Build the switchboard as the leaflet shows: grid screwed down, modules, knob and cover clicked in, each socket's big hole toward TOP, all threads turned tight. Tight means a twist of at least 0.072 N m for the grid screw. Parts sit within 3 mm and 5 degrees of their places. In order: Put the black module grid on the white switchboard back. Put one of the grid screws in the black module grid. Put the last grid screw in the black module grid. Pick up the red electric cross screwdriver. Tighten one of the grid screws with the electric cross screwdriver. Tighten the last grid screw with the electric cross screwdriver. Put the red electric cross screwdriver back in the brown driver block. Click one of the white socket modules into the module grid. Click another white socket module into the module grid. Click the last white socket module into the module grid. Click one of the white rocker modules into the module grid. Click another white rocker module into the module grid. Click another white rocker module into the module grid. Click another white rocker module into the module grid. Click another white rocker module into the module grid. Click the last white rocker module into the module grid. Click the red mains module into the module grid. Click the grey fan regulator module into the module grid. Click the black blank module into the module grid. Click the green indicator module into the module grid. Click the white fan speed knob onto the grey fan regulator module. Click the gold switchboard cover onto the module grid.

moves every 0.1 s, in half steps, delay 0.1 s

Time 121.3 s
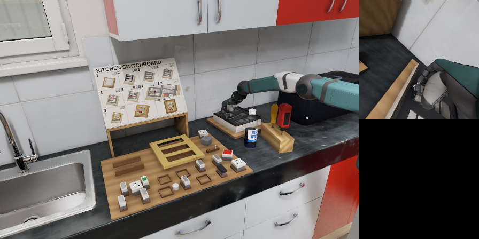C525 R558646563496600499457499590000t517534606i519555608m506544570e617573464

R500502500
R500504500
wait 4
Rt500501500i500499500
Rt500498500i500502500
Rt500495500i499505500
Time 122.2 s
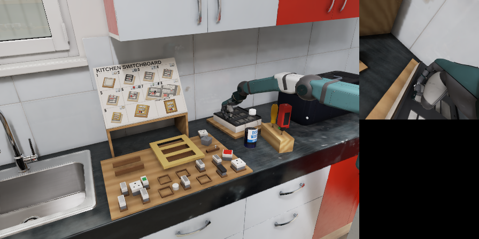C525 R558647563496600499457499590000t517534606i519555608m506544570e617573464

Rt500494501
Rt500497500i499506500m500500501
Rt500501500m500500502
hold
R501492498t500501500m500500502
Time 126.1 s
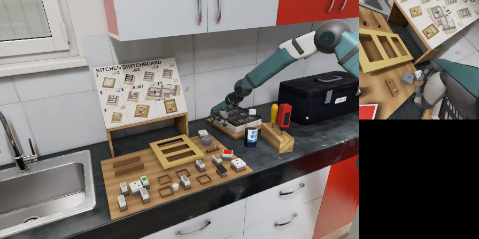C525 R537631504500600500429500570008t517531607i518563608m506543574e610526436

R485598483500496500500
R488588485
R494566491
R498548496
R500524500
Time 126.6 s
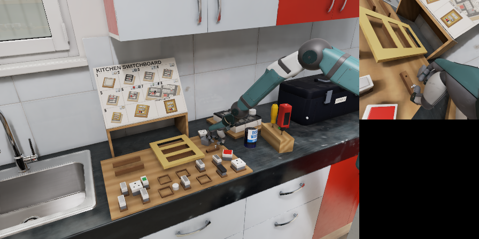C525 R533654500500600499427501568008t517531607i518563608m506543574e602539441

R500508500
hold
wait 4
Rt500505500i500495500
hold
Ri501495500
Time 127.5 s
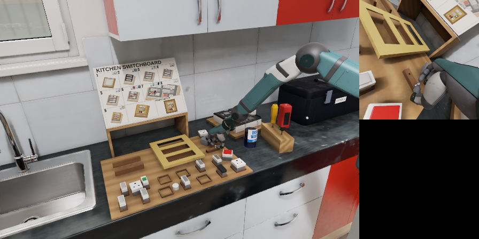C525 R533657500500600500427500568006t517532607i518563608m506543574e602541441

Ri501495500
Rt500501500i501495500
Rt500496500i500497500
Rt501498499i500500499m500500499
Rm500500498
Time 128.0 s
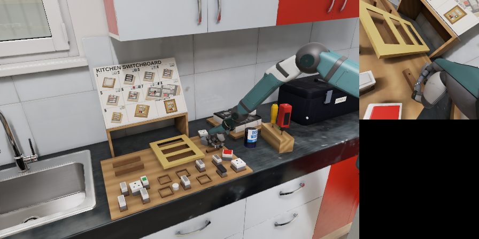C525 R533657500500600500427500568000t517535607i519556608m506543574e602541441

Rt500502499i500499499
Rm500500498
R500496500m500500498
R500488500
R500474500
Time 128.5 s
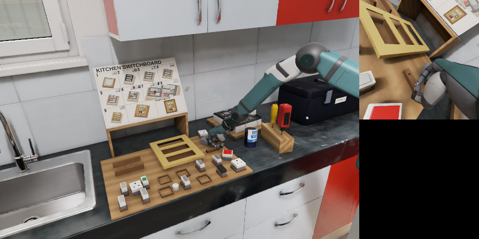C525 R533657500500600500427500568000t518534606i519556607m506544571e602541441

R500456500t500501500i500499500
R501440503
R500428507
R500428529500504500500t500502499i500498499
R502438563500508500500
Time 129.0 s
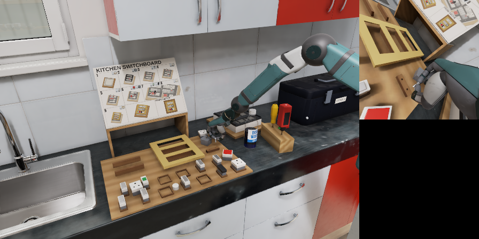C525 R533645501500600500427500568000t518534606i519555608m506543570e605533439

R502452588498510499500
R502460599498512499500
R503462600500512500500
R504462596502510501500
R504468584502508501500
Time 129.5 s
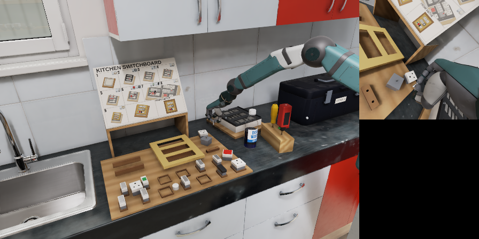C525 R533632522500600499434501575000t518535606i519555608m506543570e608538445

R503476564502506501500
R502486540
R501494517
R502500504500500500500
hold
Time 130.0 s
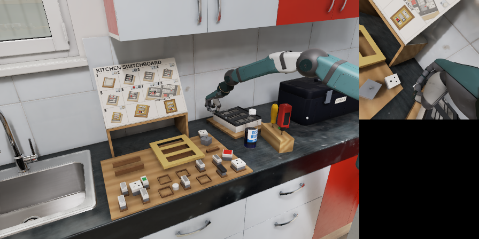C525 R534626536500600500437500578000t518535606i519555608m506543570e608547451

hold
R500498500
hold
hold
R500500500
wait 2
R520500513502504501500
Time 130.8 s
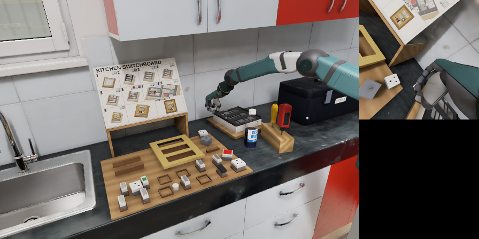C525 R534626537500600500437500578000t518535606i519555608m506543570e608547451

R541500529501510503500
R564500544501514503500
R579500554501516503500
R589500561502518504500
R594498564502520504500
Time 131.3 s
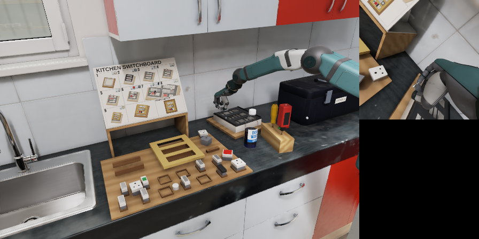C525 R548626547498600501446498584000t518535606i519555608m506543570e613546454

R594500564502520504500
R594500564503518502500
R595500563503518502500
R595500563502518504500
R594500564502518504500
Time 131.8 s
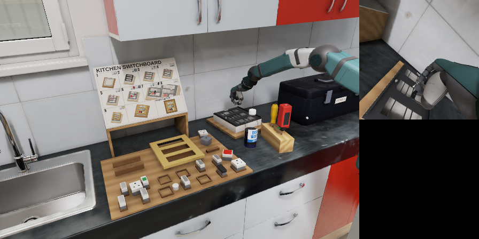C525 R572626563495600503461495592000t517535606i519555608m506543570e623546460

R594500564503518502500
R591500562503518502500
R587500557503516502500
R569500545502512501500
R548500532502510501500
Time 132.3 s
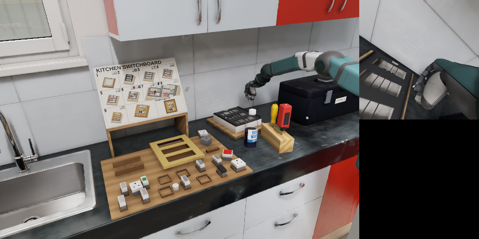C525 R595626579493600506476492597000t517535606i519555608m506543570e633553467

R527500518
hold
hold
hold
R502500501
hold
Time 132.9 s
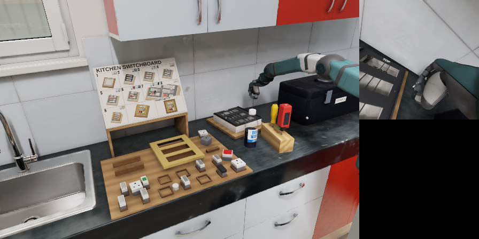C525 R599626583493600507479492598000t517535606i519555608m506543570e636556469

hold
hold
R492520497
R483542496500498500500
R474562495
R472570496501498503500
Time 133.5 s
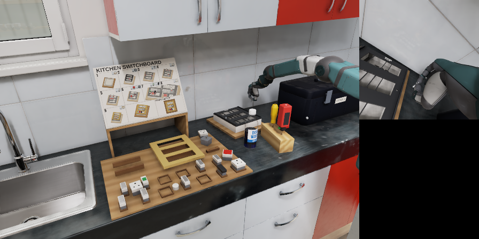C525 R598630582493600507479492597000t517535606i519555608m506543570e635559469

R479564496
R489548498
R496524499
R498510499
hold
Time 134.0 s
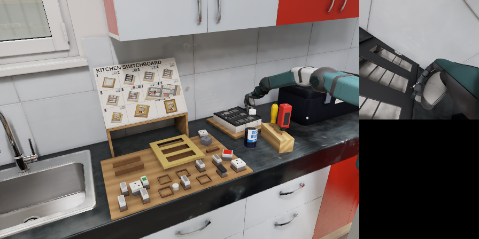C525 R593644581492599507478492597000t517535606i519555608m506543570e633569470

hold
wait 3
R499500497501498498500
R499502497
R498504499
R500508500
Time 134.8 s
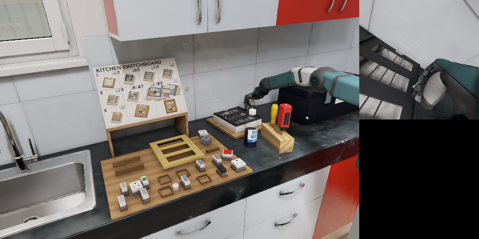C525 R593645581492599507477491597000t517535606i519555608m506543570e633568470

hold
hold
hold
R498502499
R498504499
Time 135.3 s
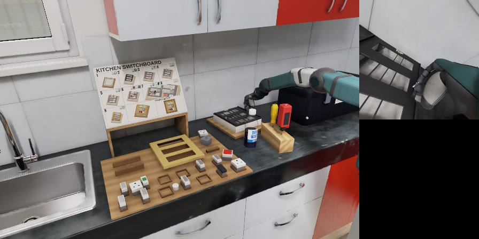C525 R593646581492599507477491597000t517535606i519555608m506543570e633569470

hold
hold
hold
R501502498
R501504498
hold
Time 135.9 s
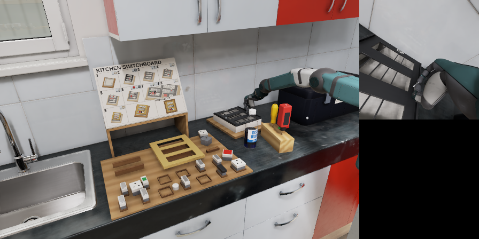C525 R593647581492599507477491597000t517535606i519555608m506543570e633569470

hold
R500500500
hold
Rt501501500i500499500
Rt500501500
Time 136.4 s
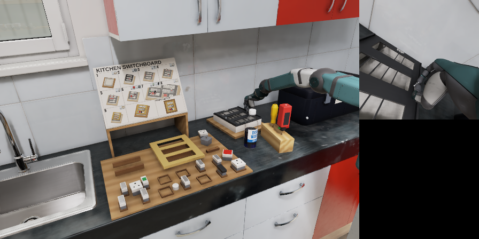C525 R593647581492599507477491597000t517535606i519555608m506543570e633570470

Rt500499500i500501500
Rt500497500i500503500
Rt500494500i500505500
Ri499507500m500500502
Rt500499500
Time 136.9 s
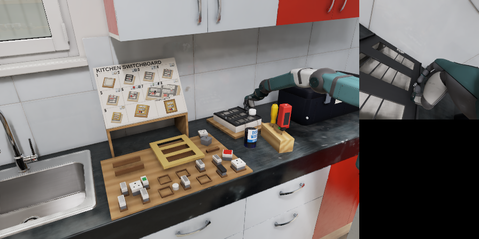C525 R593647581492599507477491597006t518530606i519559608m506543570e633570470

Rm500500502
R500498500m500500502
R500484500m500500502
R500472500
R498476499
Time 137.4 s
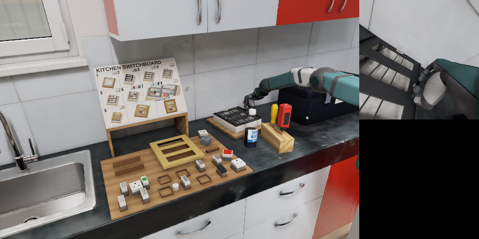C525 R593645581492599507477491597008t518531606i518563608m506543574e633569470

hold
R500500500
hold
hold
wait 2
R500482500
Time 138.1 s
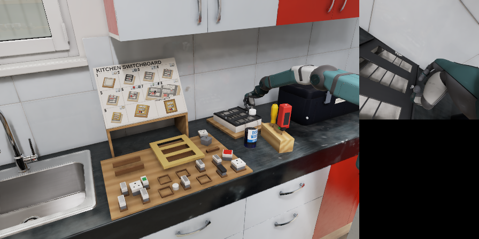C525 R593643581492599507477491597008t518531606i518563608m506543574e633567470

R500464500
R501456498
R501464498498500499500
R500478500
hold
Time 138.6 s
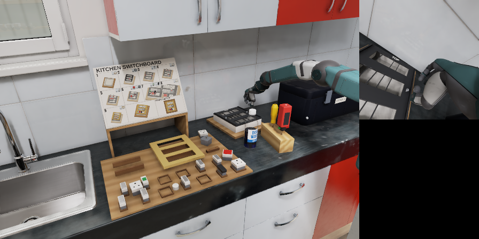C525 R593635581492599507477491597008t518531606i518563608m506543574e633562469

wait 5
Rt500499502i500501502m500500501
Rt500494509i499509511m499500509
Rt501481517i500525517m498513533
Rt499466516i501536513m498542548
Rt499467508i504531504m499555540
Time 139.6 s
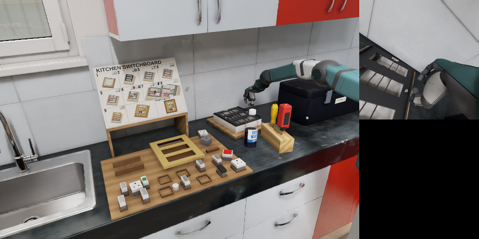C525 R593635581492599507477492597020t518524615i517574620m506544586e633562469

Rt498477501i504517499m500546518
Rt498488498i503507499m500528502
Rm500513499
hold
hold
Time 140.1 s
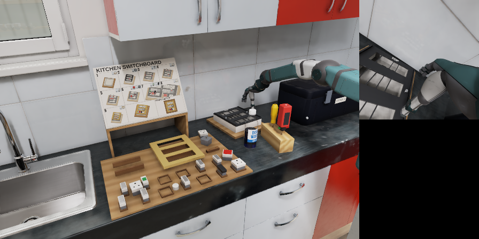C525 R593635581492599507477492597096t516488623i521606624m504604625e633562469

R505480484502500501500t500511501i500484501m500488500
R511460464
R520438441503500499500t500514501i500487500m500488500
R526428428503498499500t500512500i500489500m500488500
R526420424503498499500t499512500i500494500m500488500
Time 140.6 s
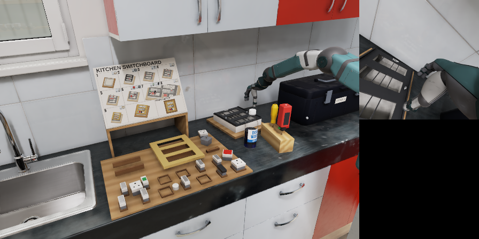C525 R595627574492599508477490597078t516499624i521590625m504594625e634546464

R527418422503500499500t500505500i500494500m500495500
R528418420503500499500t500504500m500496500
R529420419503500499500t500509500i500493500m500497500
R530426414503500499500t500502500i500499500m500498500
R530434410503498499500t500512499i500492499m500495499
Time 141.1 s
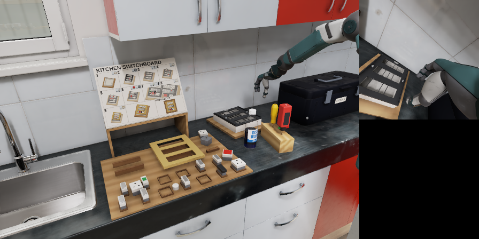C525 R603606554492599513476486596056t515511625i521582625m504583625e640517446

R532446404503498499500t500497500i500503500m499500500
R535458399503498499500m500501500
R537476393504500501500
R538490391506500499500
R536506394506498499500
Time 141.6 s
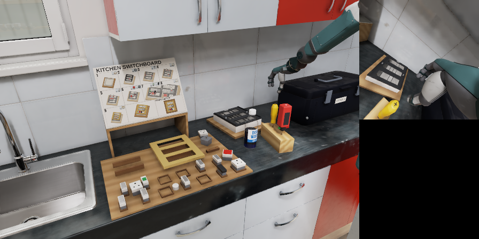C525 R612594528491598518476480595055t515512625i521582625m504582625e648500422

R534516400506498499500
R527518419
R517516444501500498500
R509510472500500500500
R503504492
